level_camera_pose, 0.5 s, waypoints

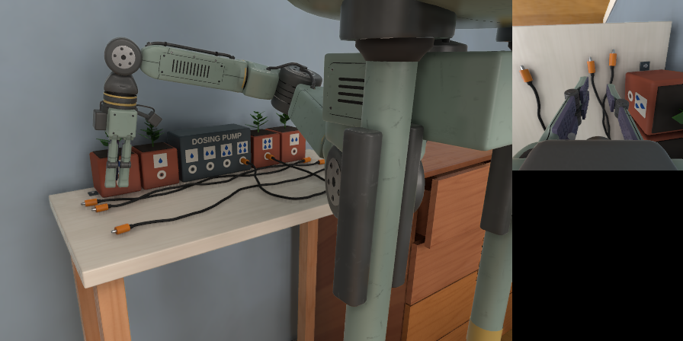R -300 244 798, -18 98 2, -48 -10 87, 29. Base. Camera 315, 0 28 96, 100 1 0
R425561449482598502452490587029 B500500500

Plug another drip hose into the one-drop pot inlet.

R421564446489599493442499582029
